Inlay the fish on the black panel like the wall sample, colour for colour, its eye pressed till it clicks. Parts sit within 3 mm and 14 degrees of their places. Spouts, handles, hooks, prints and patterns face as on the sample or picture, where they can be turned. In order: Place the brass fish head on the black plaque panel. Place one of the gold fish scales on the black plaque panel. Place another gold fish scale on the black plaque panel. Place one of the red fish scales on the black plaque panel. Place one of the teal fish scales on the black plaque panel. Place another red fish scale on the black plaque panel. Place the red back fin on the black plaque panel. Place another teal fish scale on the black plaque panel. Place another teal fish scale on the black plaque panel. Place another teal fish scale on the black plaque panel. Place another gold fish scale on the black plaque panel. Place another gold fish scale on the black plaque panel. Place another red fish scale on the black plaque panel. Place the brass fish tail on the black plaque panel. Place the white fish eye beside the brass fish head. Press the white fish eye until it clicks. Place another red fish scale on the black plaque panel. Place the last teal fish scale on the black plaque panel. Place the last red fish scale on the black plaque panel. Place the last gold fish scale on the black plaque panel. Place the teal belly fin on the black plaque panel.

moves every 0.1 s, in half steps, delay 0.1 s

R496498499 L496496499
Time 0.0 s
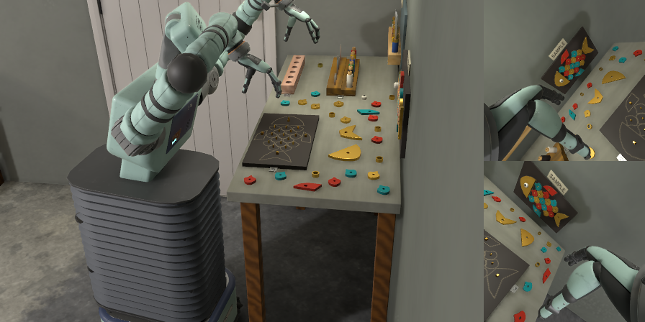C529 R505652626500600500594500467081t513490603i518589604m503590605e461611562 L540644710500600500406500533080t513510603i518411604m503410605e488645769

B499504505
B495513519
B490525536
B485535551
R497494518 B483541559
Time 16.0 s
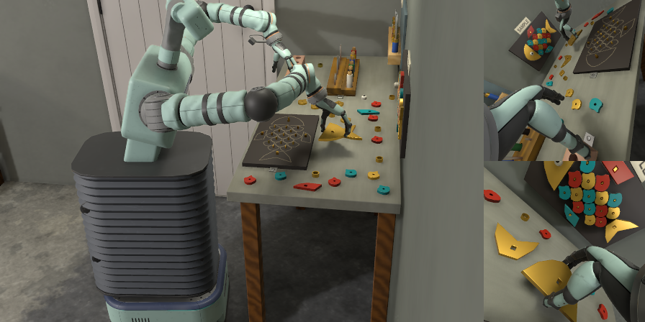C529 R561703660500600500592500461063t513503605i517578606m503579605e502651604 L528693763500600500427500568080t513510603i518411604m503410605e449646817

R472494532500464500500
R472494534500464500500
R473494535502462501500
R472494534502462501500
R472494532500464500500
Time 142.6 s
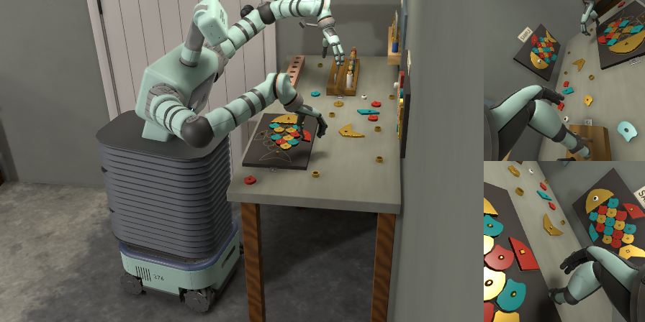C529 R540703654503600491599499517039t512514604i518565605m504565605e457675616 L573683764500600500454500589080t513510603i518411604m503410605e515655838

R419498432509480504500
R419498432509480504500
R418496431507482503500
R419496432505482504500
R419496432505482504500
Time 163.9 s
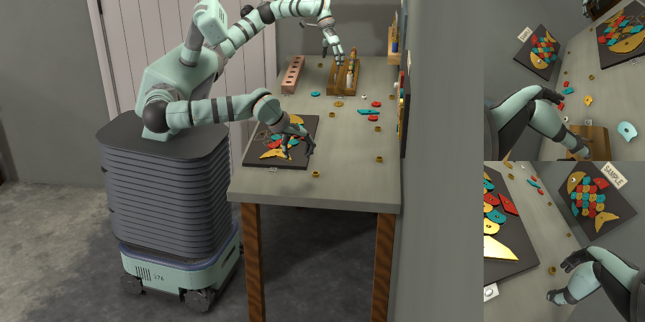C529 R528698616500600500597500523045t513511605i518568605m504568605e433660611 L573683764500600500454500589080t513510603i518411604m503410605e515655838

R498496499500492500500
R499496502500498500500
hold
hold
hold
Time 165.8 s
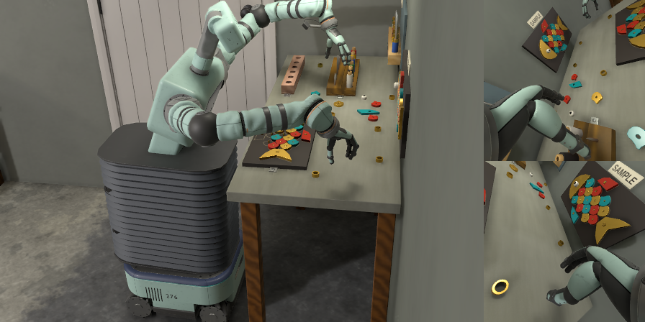C529 R559699610500600500589500546045t513511605i518568605m504568605e465659591 L577683764500600501440500580080t513510603i518411604m503410605e507655829

hold
hold
hold
hold
hold
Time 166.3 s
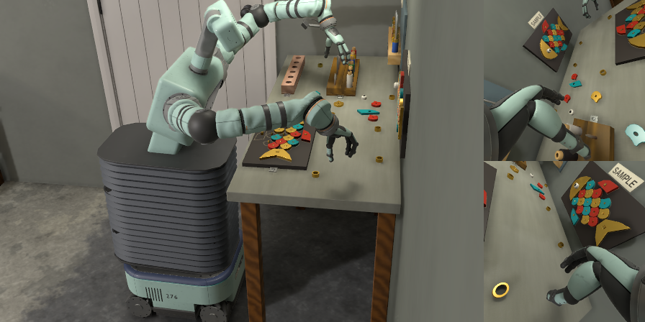C529 R559698611500600500589500546045t513511605i518568605m504568605e466659591 L577683765500600500440500580080t513510603i518411604m503410605e508655828

hold
hold
hold
hold
L497494501
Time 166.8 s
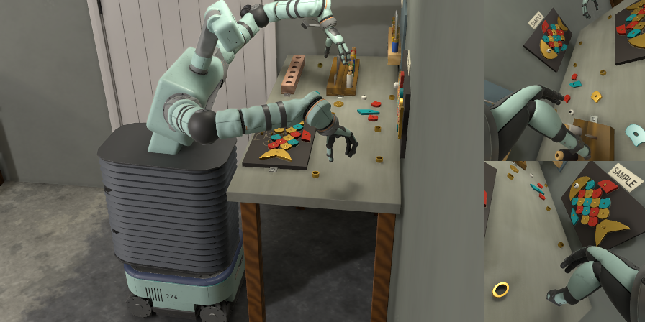C529 R558698611500600500589500546045t513511605i518568605m504568605e466659591 L577683765500600500440500580080t513510603i518411604m503410605e507655828

L494492504501498498500
L493490508
L491486512503496497500e494490500
L490484513503494497500e491486501
L488482515503494497500e490490503
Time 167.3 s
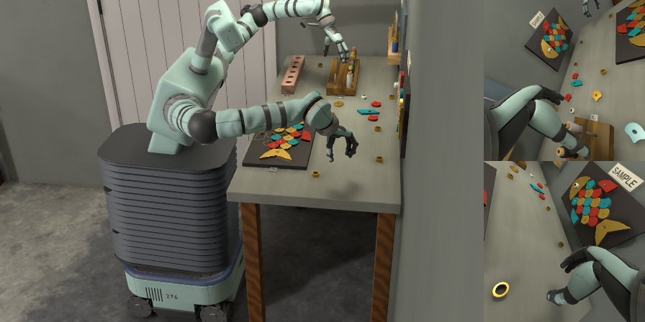C529 R558698611500600500589500546045t513511605i518568605m504568605e465659591 L576681767502600501438500579080t513510603i518411604m503410605e506654829

L486482518503492497500e487492506
L485482522503492497500e484492507
L484480524501490496500e481492510
L483482526501490496500e480496512
L482484525499490497500e482500512
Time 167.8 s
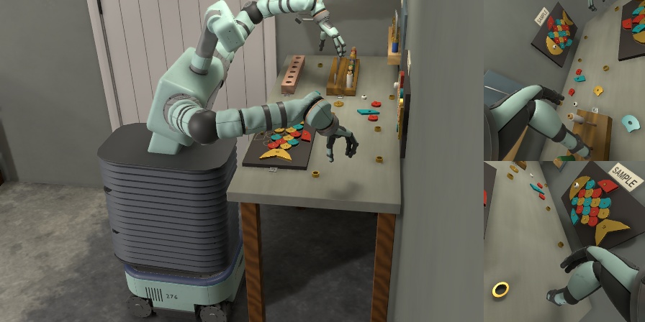C529 R558698611500600500589500546045t513511605i518568605m504568605e466659591 L573677772505600504432500574080t513510603i518411604m503410605e501653832

L482488525498488499500e482504514
L480492522496488499500e482506514
L481494516496490500500e486510514
L481496510493492502500e491514512
L481500503491494501500
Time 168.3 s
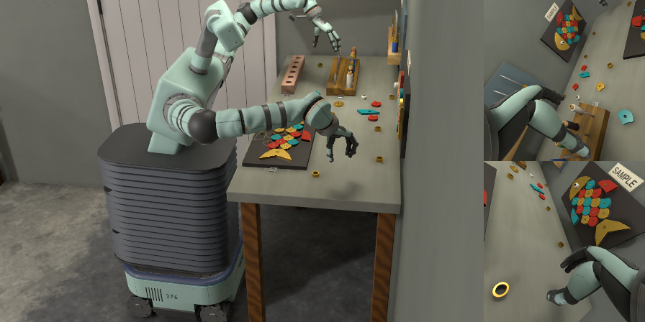C529 R558698611500600500589500546045t513511605i518568605m504568605e466659591 L568675778506600502425503566080t513510603i518411604m503410605e495655837

L482504497490496503500
L481506488492498503500e505516509
L482506476492500503500e514520503
L483504467491504505500e522520500
L479504461491506505500e523514496
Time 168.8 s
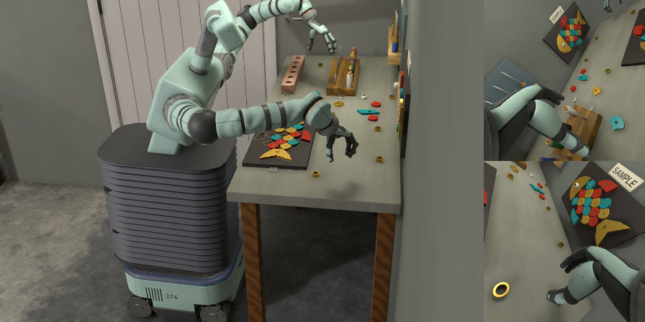C529 R558698611500600500589500546045t513511605i518568605m504568605e466659591 L564677774503600493423507563080t513510603i518411604m503410605e497663840

L476504458494508504500
L475504454497508503500e532516491
L475502449499510502500e538512485
L474500447499512502500e539510483
L473496449501512503500e539500479
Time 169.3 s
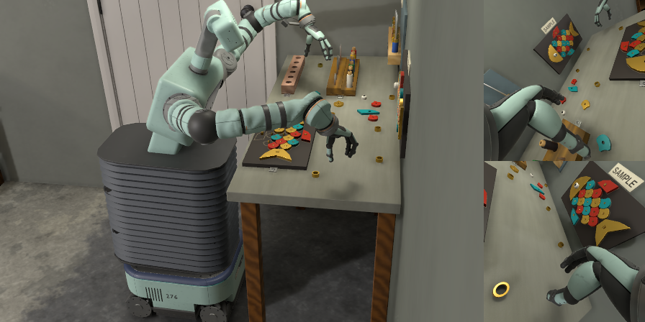C529 R558698611500600500589500546045t513511605i518568605m504568605e466659591 L559679763499599490427506568080t513510603i518411604m503410605e502665838

L472496452502510501500e531494480
L471494454503510499500e530492479
L471494459505510498500e528488479
L475494464507508498500e523482479
L477494472505508498500e518484481
